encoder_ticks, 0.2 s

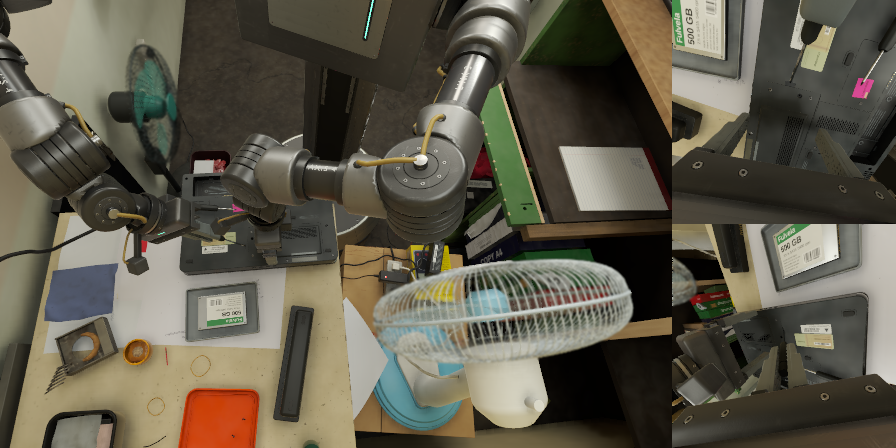R joints 95 27 -115 94 -42 29 -42, 507 -91 842, -24 52 -82, 35 -74 -57, 10. L joints 93 0 -111 97 -68 0 122, 454 10 785, 0 0 -100, -91 -42 0, 92. Torso joints 665. Base. Camera 681 157 1529, -38 -3 -92, -32 94 10
3134,2358,739,3113,1572,2375,1574,10,3101,2043,781,3151,1269,2048,3435,92,665,0,0,2048

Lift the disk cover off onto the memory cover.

3127,2355,739,3113,1576,2365,1573,0,3087,2042,773,3139,1277,2036,3427,92,665,0,0,2048
